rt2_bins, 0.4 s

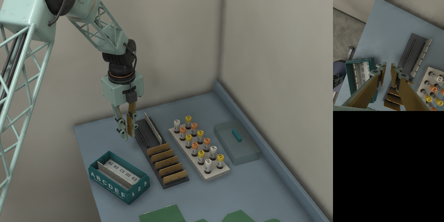R 655 -518 111, -2 2 -100, 29 -96 -2, 18. Base. Camera -511 -268 1165, 73 -25 -63, -35 -94 -3

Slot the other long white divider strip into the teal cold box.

0 168 67 127 127 127 97 229 128 128 128
